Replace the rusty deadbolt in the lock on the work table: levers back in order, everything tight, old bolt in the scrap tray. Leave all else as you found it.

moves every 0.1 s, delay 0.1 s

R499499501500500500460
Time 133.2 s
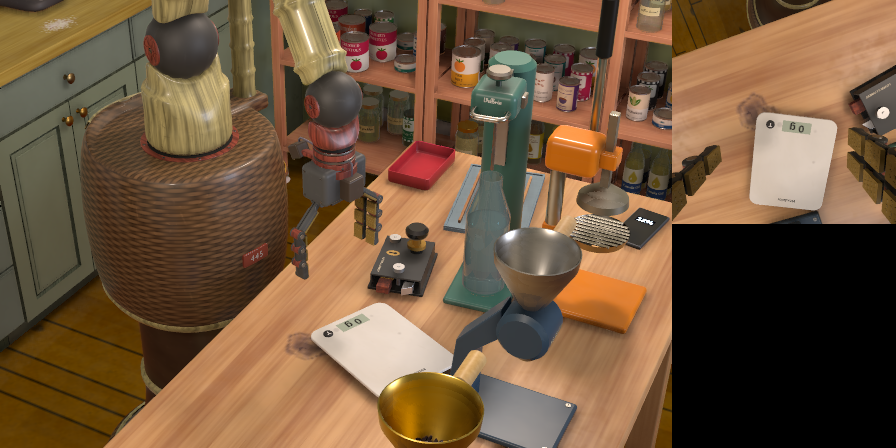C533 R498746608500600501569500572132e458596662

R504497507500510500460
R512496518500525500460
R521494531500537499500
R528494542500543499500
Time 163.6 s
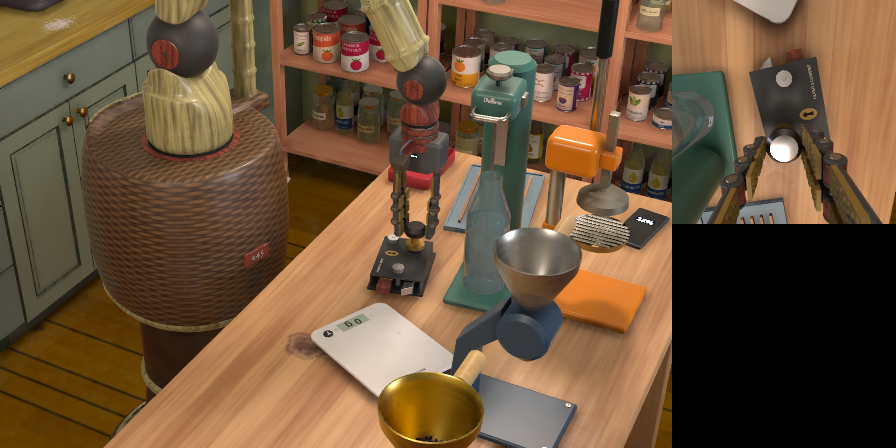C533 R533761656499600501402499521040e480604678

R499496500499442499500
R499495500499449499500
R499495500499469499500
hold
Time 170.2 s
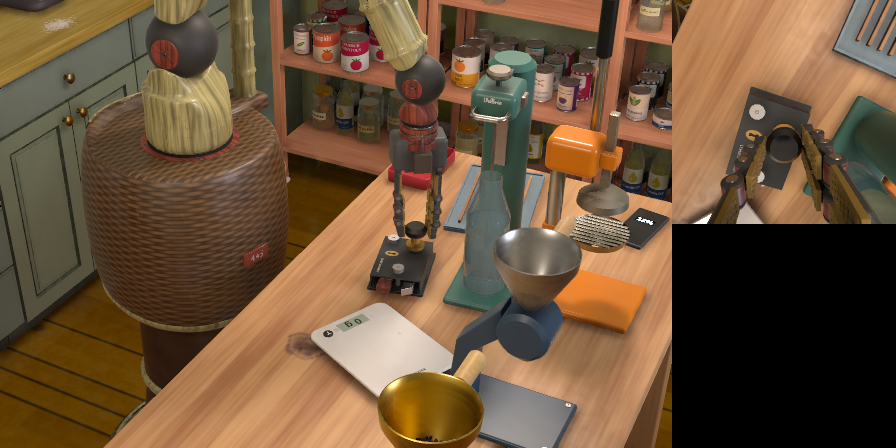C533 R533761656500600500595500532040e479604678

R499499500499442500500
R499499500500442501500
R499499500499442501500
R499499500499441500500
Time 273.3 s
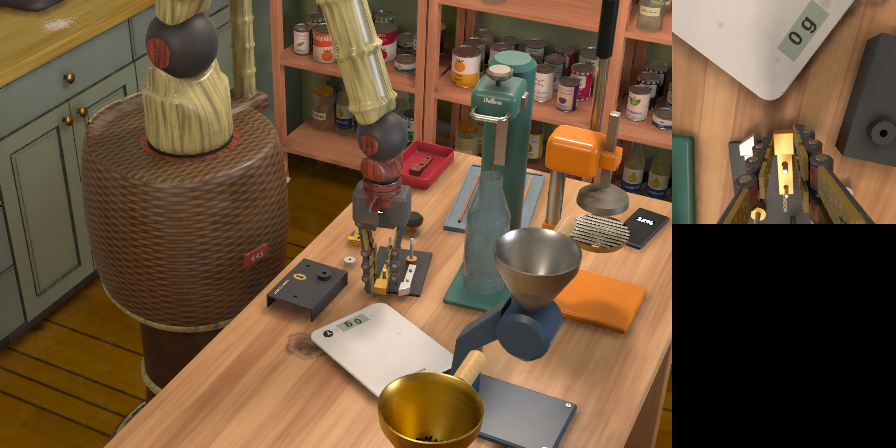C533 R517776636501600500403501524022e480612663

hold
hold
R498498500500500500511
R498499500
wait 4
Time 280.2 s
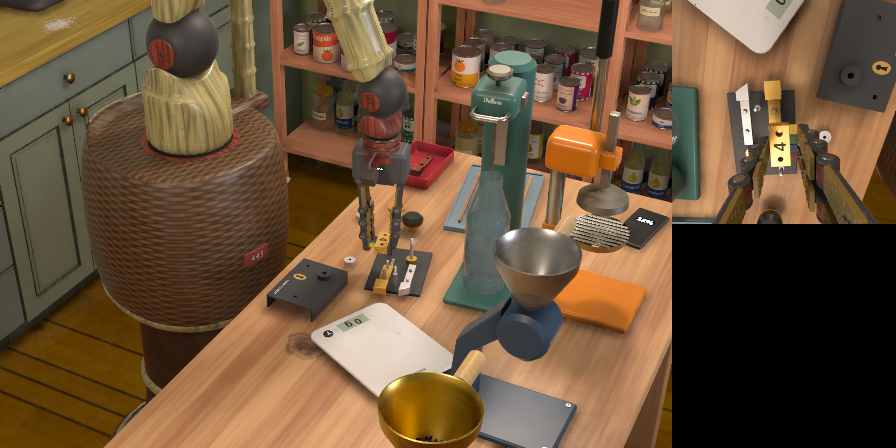C533 R518765648500600501403500524030e474605673

R501511496
R499506500
hold
hold
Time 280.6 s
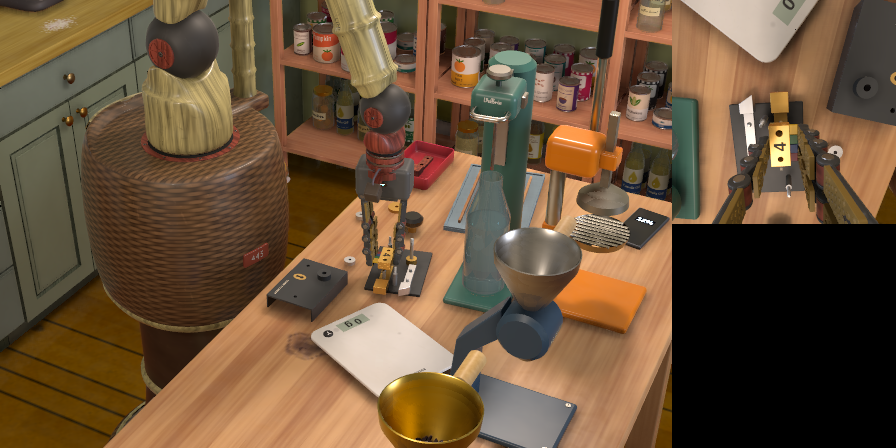C533 R519769647501600500403501524030e476607672

hold
hold
R499501499
R498503499
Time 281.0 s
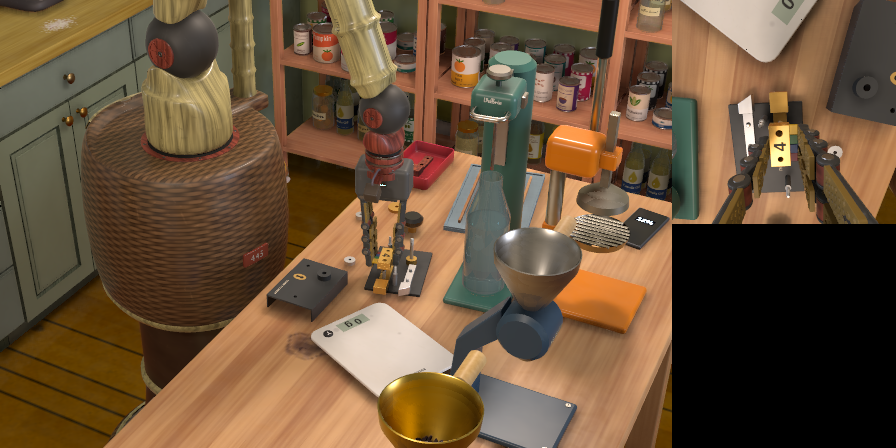C533 R519769647501600500403501524030e477607671

R498504500
R499503500
R499503500
R499504500
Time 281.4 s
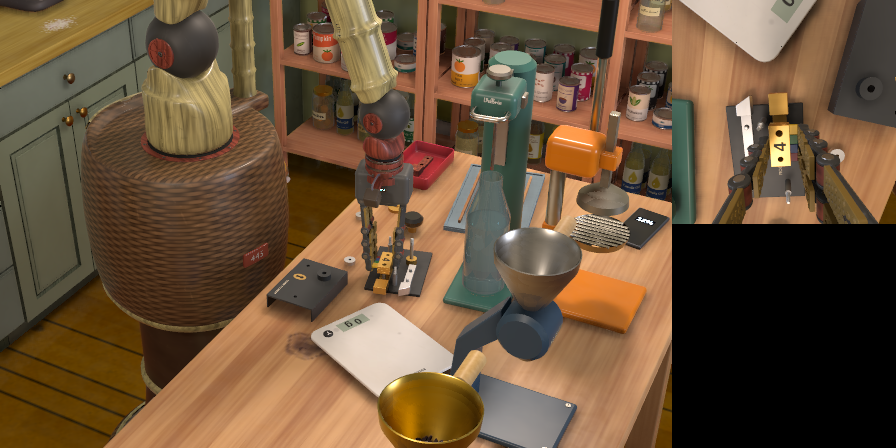C533 R519772646501600500403501524030e478609670

R498504500
R498504500
R498503500
R499503500
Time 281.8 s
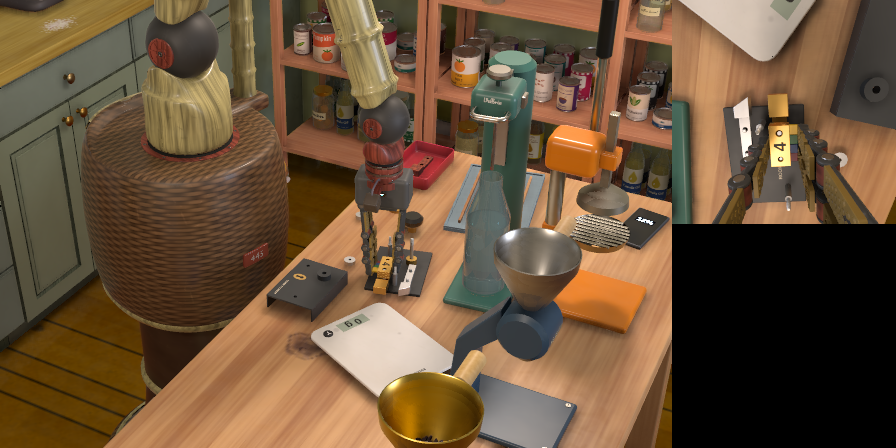C533 R519774646501600500403500524030e479610670

R499501500
hold
R499498500
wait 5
R498498500500500500513
hold
hold
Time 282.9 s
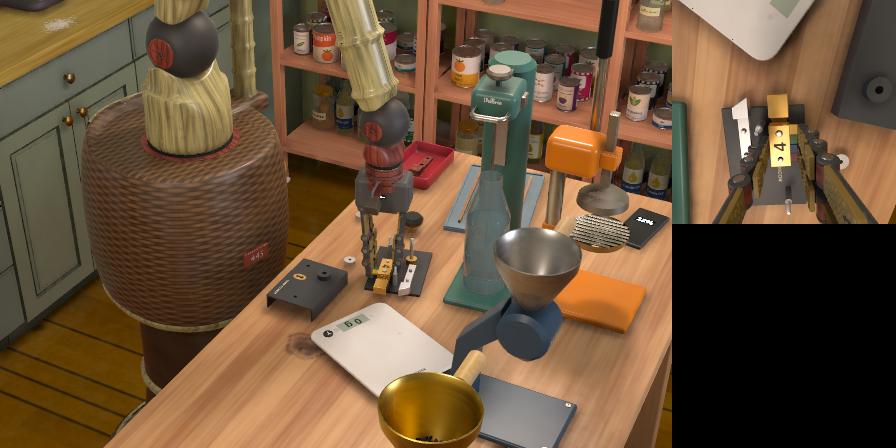C533 R519775646500600500403500524030e480610669

hold
hold
R499499500
hold
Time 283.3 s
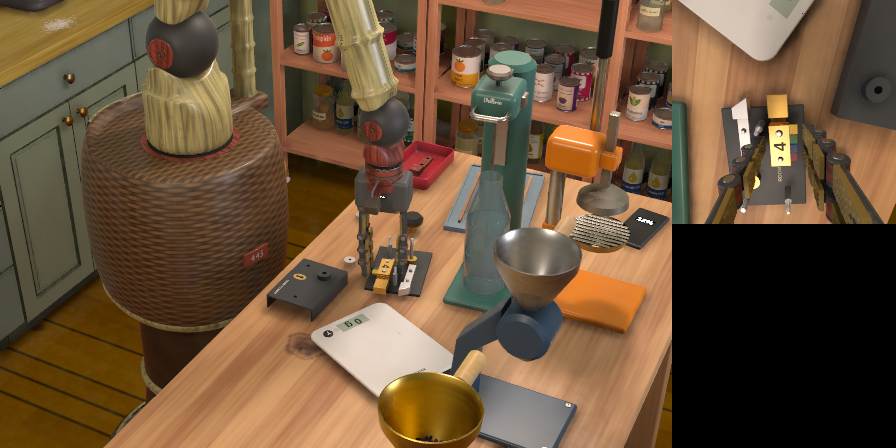C533 R519775646501600500403500524043e480610669

hold
hold
R499491500
R499483500
R499476500
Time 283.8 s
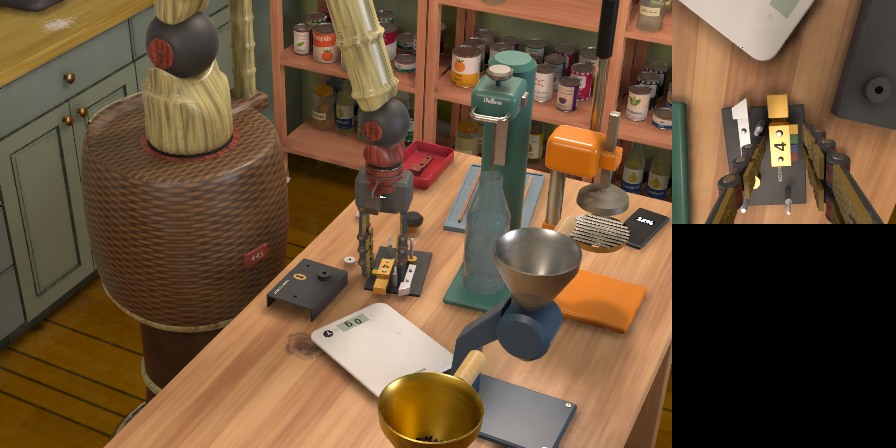C533 R519773646501600500403501524043e478609670

R495475500500501500540
R485475495500503500540
R470480490500505500540
R456488484500508500540
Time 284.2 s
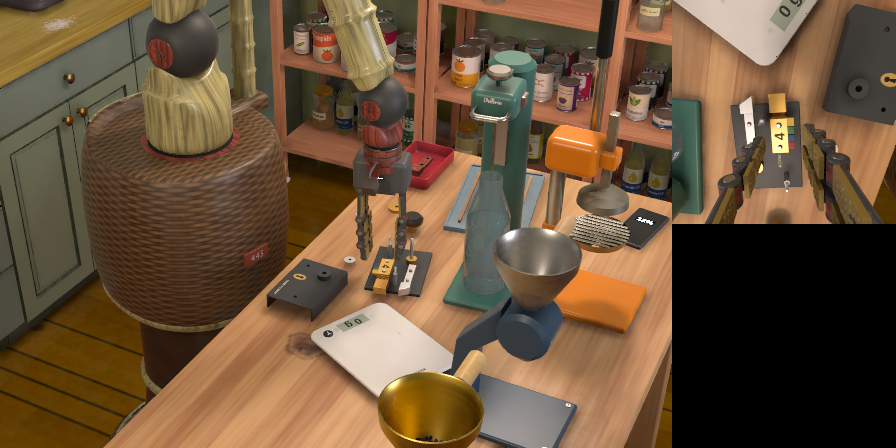C533 R515764645501600500404501526043e469602673

R447494480500510500540
R444501479500511501540
R446507481500511501540
R459516486500510501540
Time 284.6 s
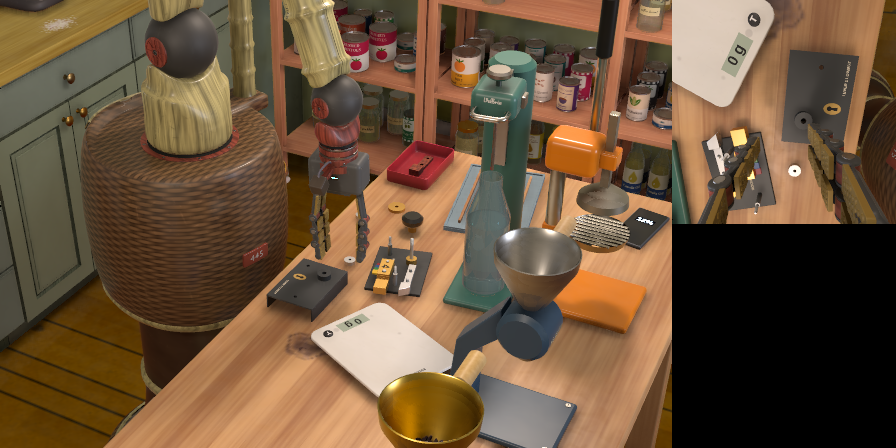C533 R495762638501600501408501539064e459600670

R474520491499509501539
R488515496499506501500
R496506499
hold
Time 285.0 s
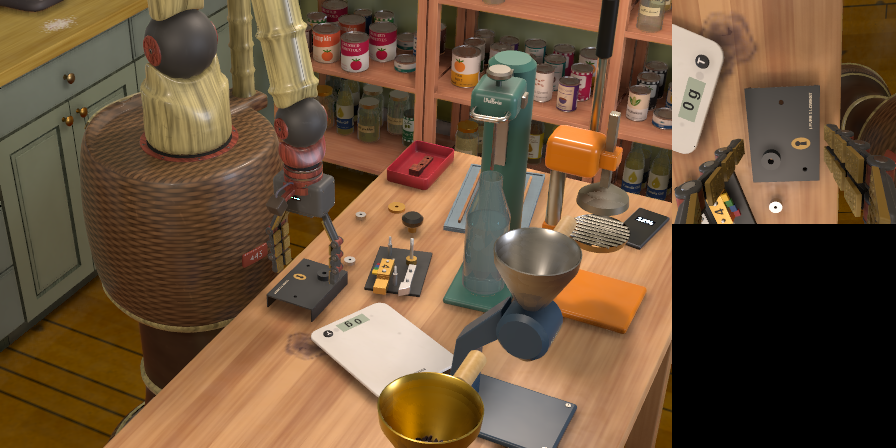C533 R486769634501600500413501549100e459603665

hold
hold
hold
R499509500
